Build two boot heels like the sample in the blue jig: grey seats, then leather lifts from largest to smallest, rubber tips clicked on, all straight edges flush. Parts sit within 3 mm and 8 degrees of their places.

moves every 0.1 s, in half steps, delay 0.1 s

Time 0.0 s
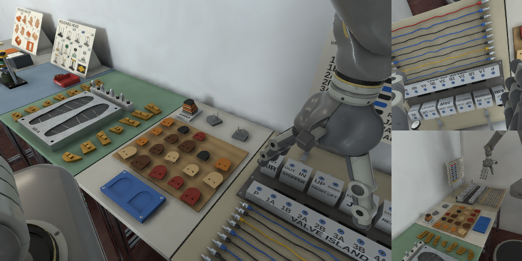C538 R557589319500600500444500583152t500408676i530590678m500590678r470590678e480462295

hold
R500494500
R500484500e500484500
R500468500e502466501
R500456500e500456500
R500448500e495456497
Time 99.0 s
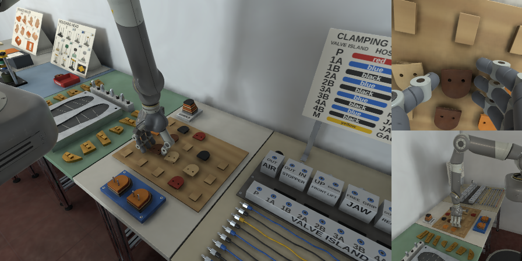C538 R465660423499600500413499549055t500460675i530538678m500538678r470537678e449495403

hold
hold
Rt500504500i500495500m500495500r500496500
hold
Rr500496500
Rt500504500i500496500m500496500r500496500
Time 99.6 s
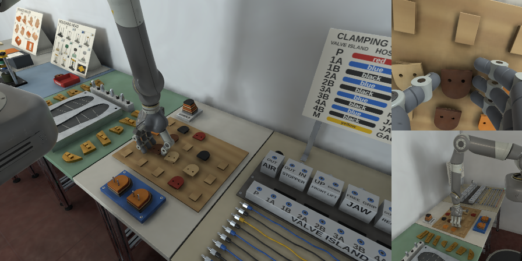C538 R466660423500600501413499549049t500462675i530534678m500535678r470535678e450496403

Rt500504500
Rt500502500i500499500m500499500r500499500
Rt500503500m500498500
hold
R500492500t500504500i500499500m500497500r500499500
R500474500
R501454488i500498500m500495499
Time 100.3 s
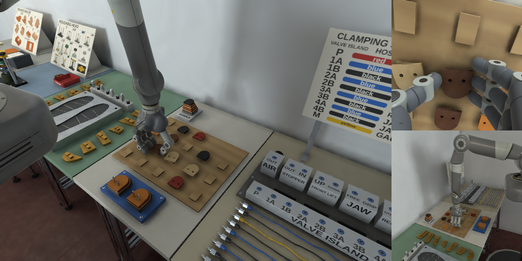C538 R465660423500600501413499549046t500465676i530531678m500534678r470532678e449495403

R499442468500502500500t500503499r500498500
R501450441500504500500i500498500m500494499
R501470415500506500500
R500482399499508502500
R499486396499508502500
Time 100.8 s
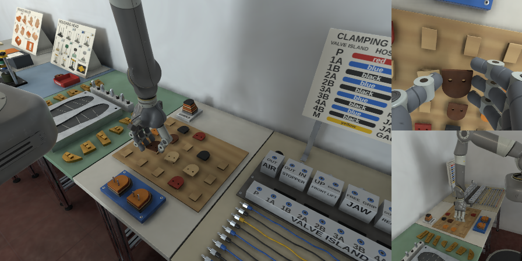C538 R466648411500600501414500551045t500465676i530529678m500533678r470530678e454482395

R499488396500506500500
R499488396500506500500
R499488396499506502500e567488434
R498488398499506502500e566492429
R489492404500506500500
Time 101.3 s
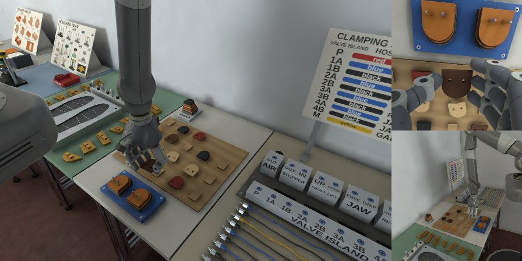C538 R466644382500600501418499557045t500465676i530529678m500533678r470530678e472476379

R477500415
R469506434
R472508455
R482506473
R492502490
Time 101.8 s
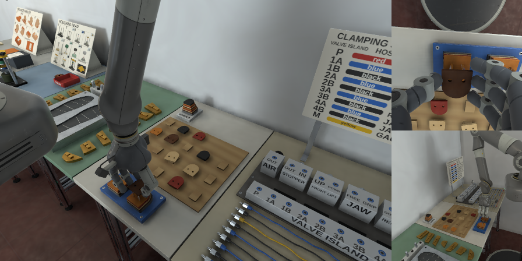C538 R460644362500600501419499559045t500465676i530529678m500533678r470530678e484479366

hold
R500500500
hold
hold
R499502497502502497500
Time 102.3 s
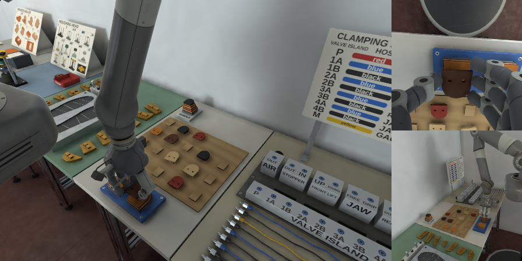C538 R459644360500600501419499559045t500465676i530529678m500533678r470530678e485480366

R498506499506502494500
R498510499505502496500
R500516500
R502520501e519528493
R500522500e519530493
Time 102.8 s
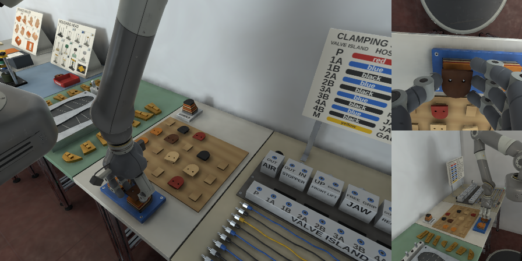C538 R459647360503600504420500560045t500465676i530529678m500533678r470530678e488484365

R501524498e514530500
R500522500e509528504
R500512500e506516502
R498504499e502506501
hold
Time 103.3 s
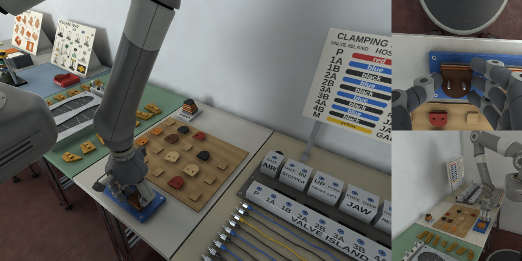C538 R459652360502600504420500560045t500465676i530529678m500533678r470530678e492491365

hold
Rm500496499
Rt500501500m500499500
Rt500499500i500501500m500501500r500501500
Rt500498500i500503500m500502500r500503500
Rt500496500i500504500m500503500r500504500
Rt500495500i500505500m500504500r500505500
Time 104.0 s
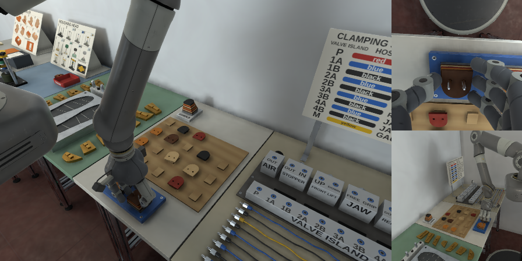C538 R459652360502600504420500560048t500464676i530530678m500535679r470531678e492491365

Rt500496500i500507500r500506500
Rt500498500
hold
hold
R502496501
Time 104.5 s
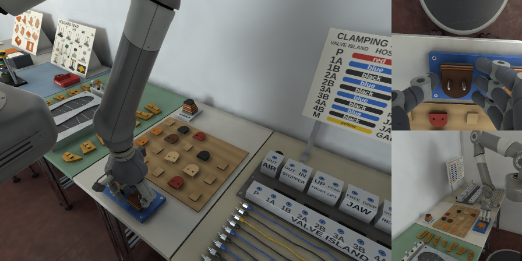C538 R459652360502600504420500560055t500460676i530537678m500538679r470538678e492491365

R505480503
R508464510m500500499
R514456533
R521460559
R526478584499502502500
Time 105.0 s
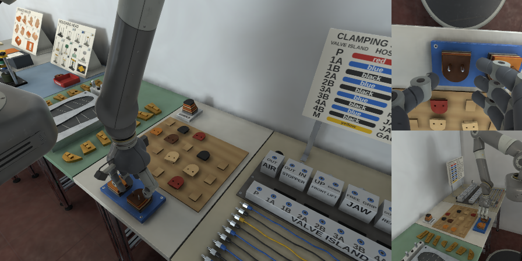C538 R462644365503600504420500560055t500460676i530538678m500538678r470538678e487482366

R526496599
R526504606499500502500
R525506608499500502500
R523506606497502501500
R523506606497502501500
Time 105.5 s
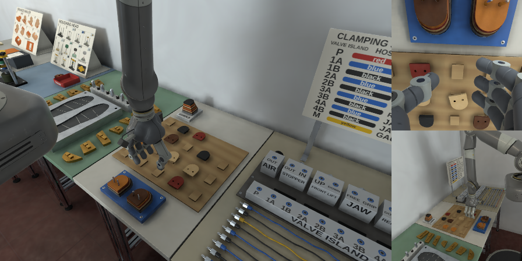C538 R468644393501600503421499561055t500460676i530538678m500538678r470538678e469476381

R524506605
R527506604499500502500e438528555
R525510603499502502500
R524514605
R523524592
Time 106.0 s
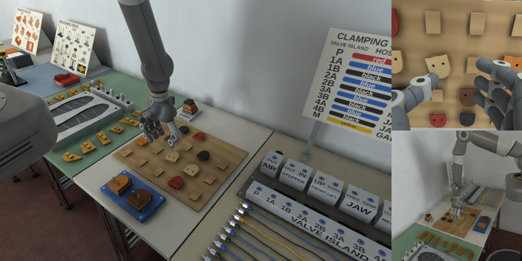C538 R475646422499600501422499562055t500460676i530538678m500538678r470538678e451483397

R522530579500500500500
R516528559
R510522540
R505512518
R504502505
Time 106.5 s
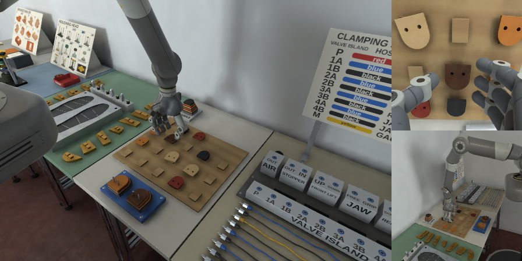C538 R479653439499600500422499562055t500460676i530538678m500538678r470538678e445497405

hold
hold
R498516499
R498530499
R498536499
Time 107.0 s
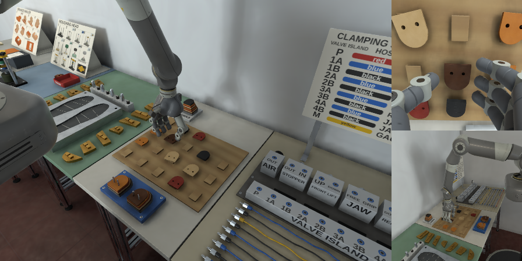C538 R479655439499600501422499562055t500460676i530538678m500538678r470538678e446498406

R499530502
R497518501
hold
R500502500
hold
Rt500504500i500496500m500496500r500496500
hold
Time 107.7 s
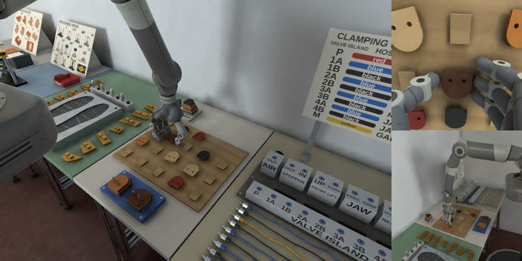C538 R479660439499600501422499562055t500460676i530538678m500538678r470538678e447503407

Rt500505500i500496500m500496500r500496500
Rt500505500i500496500m500496500r500496500
Rm500496500
Rt500503500i500499500m500499500r500499500
R497498501t500503499m500499500
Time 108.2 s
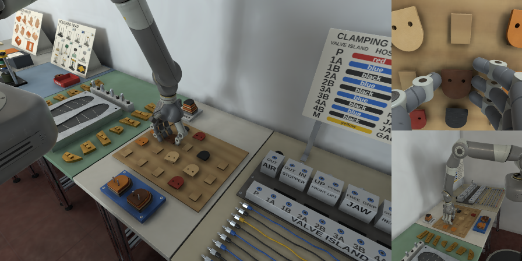C538 R479660439500600501422499562047t500464676i530532678m500534678r470532678e447503407

R498484499t500504499i500499500m500498500r500499500
R499464497
R491448482e485448490
R478444461i500499500m500496499
R464460438500498500500r500499500
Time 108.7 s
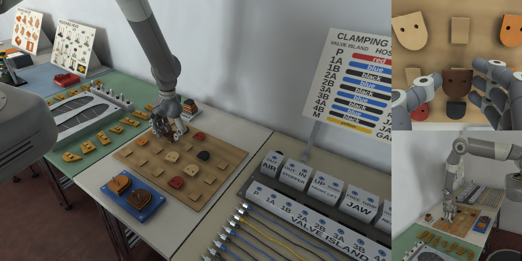C538 R478653438499600501422499562046t500465675i530531678m500534678r470531678e446496405

R455478420
R450488412
R449488411
R447490410
R449490411
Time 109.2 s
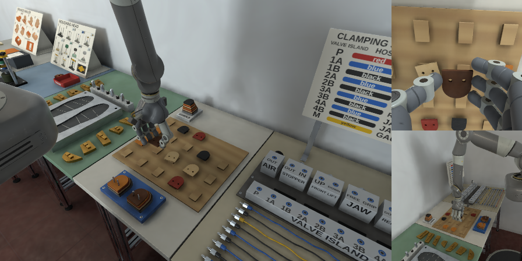C538 R466646416500600501421499561046t500465675i530531678m500534678r470531678e449482397

R449490411
R449490411
R449490411
R449492414498498499500e541498470
R451498422e542512477
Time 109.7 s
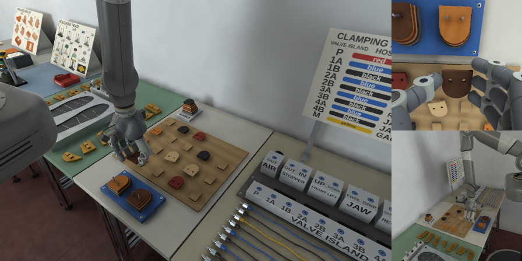C538 R452643391500600501421499562046t500465675i530531678m500534678r470531678e460476388

R454504431499500502500e538522487
R463508451e529524495
R474508466
R488504482
hold
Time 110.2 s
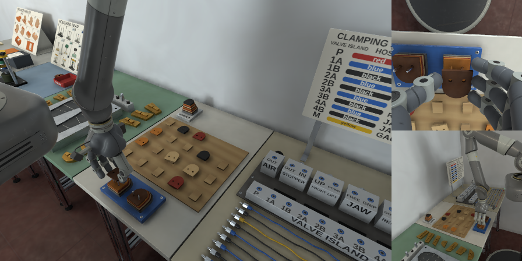C538 R441644375500600501421499561046t500465675i530531678m500534678r470531678e469481385

R498500499
hold
hold
hold
R501504498507500497500
R501508498511502495500
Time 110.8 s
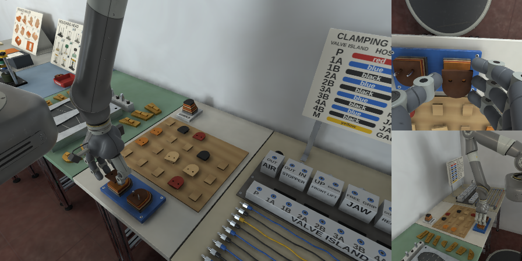C538 R440645375500600501421499561046t500465675i530531678m500534678r470531678e469481385

R501510498508502498500
R500516500
R500520500
R500522500
R500524500
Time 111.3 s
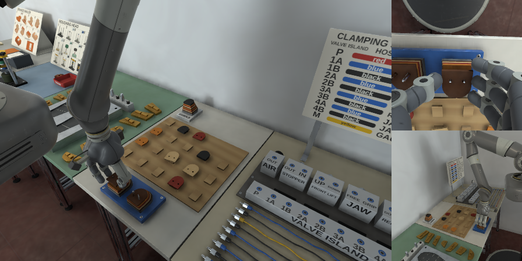C538 R440649374501600506421497562046t500465675i530531678m500534678r470530678e475488384

R500522500
R500512500
hold
hold
R500500500
Rt500502500
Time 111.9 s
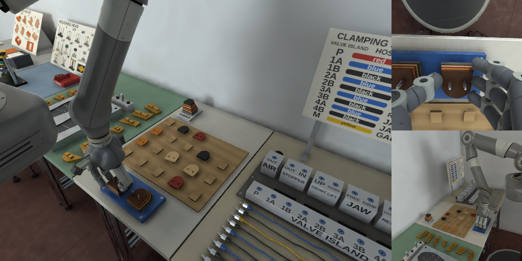C538 R440653374501600506421497562046t500465675i530531678m500534678r470530678e477493385

Rt500501500m500499500
Rt500499500i500501500m500501500r500501500
Rt500498500i500503500m500502500r500503500
Rt500496500i500504500m500503500r500504500
Rt500497500m500503500
Rt500498500i500504500m500501500r500504500
hold
R500496500
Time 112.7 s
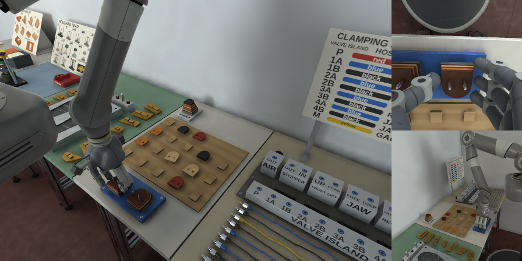C538 R440653374501600506421497562052t500462675i530535678m500537678r470535678e477493385

R502482504t500499500e496478492
R508468510e489456488
R525456517e479436481
R544456524e475428476
R571474527497500501500e486446474
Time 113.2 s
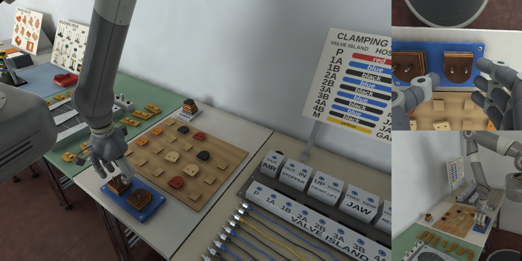C538 R444645377501600506421497562053t500461675i530537678m500537678r470536678e474484382

R589496528496500502500
R598506529496500502500
R598508529497502501500
R596508530497502501500
R597508528496500499500
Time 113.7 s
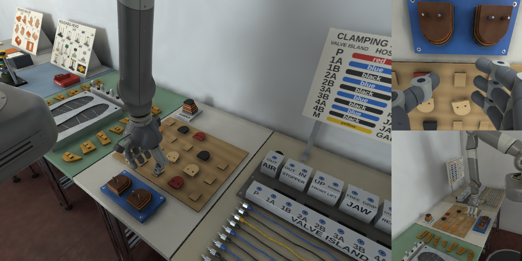C538 R469644385500600503422498562053t500461675i530537678m500537678r470537678e473476377

R598510529496500499500
R594516528
R583524526
R571530523500500500500
R549528516
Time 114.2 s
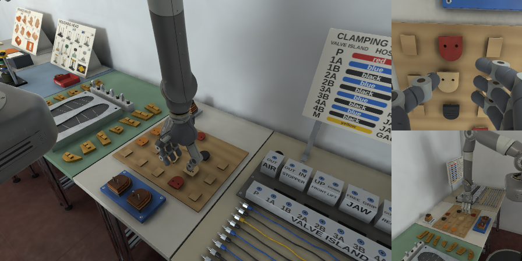C538 R494649393499600501422499562053t500461675i530537678m500537678r470537678e476482379

R532522509
R516512505
hold
hold
hold
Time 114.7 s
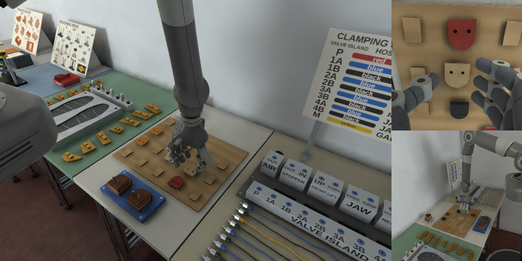C538 R500653395499600501422499562053t500461675i530537678m500537678r470537678e479488380

R500514500
R500530500
R500536500
R500530500
R498518499
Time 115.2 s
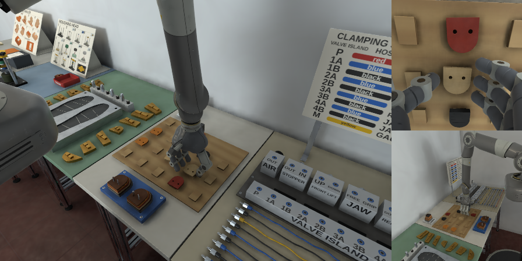C538 R500659395499600501422499562053t500461675i530537678m500537678r470537678e481493381

hold
hold
Rt500504500i500496500m500495500r500496500
hold
Ri500496500m500495500r500496500
Rt500504500i500496500m500496500r500496500
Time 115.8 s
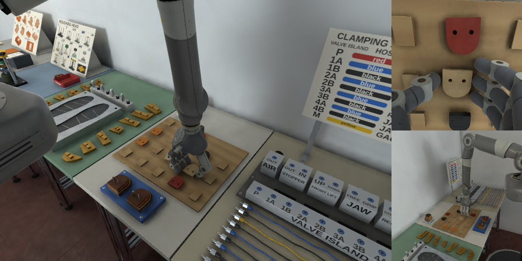C538 R500660395500600501422499562048t500463675i530534678m500534678r470534678e481495381

Rt500500501i500501500m500499500r500501500
Rt500503500i500499500m500498500r500499500
R500492500
R500474500t500504499i500498500r500498500
R493454493m500497499
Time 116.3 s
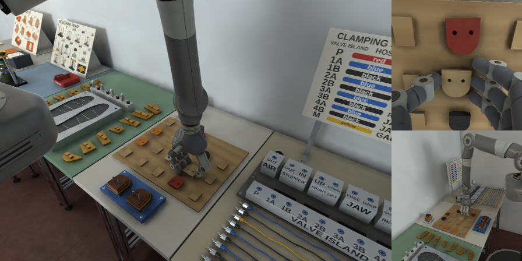C538 R500660395500600501422499562044t500465676i530532678m500532678r470532678e481494381

R476440482m500496499
R454448465i500499500r500499500
R432466448500498500500
R420480440
R417484438500498500500
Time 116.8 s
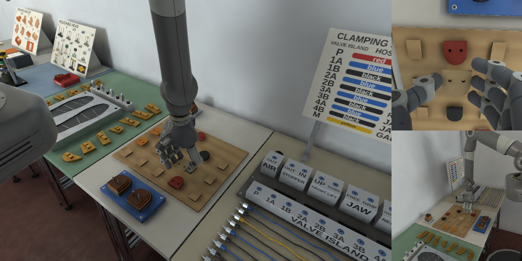C538 R490647388500600501421499562043t500466675i530530678m500532678r470530678e478481376

R417484438e507480476
R418486436500498500500e513486473
R427490437e518498473
R435498438e525510476
R450504445e529520478
